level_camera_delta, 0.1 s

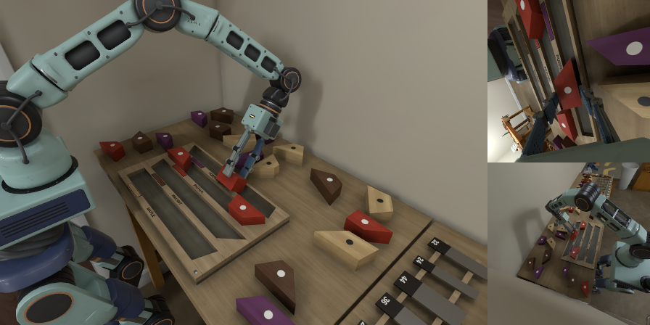R -30 473 637, -48 78 -40, 60 63 49, 52. Base. Camera 537, -1 57 82, 100 3 0

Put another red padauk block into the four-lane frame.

R500502501498501501483 B500500500
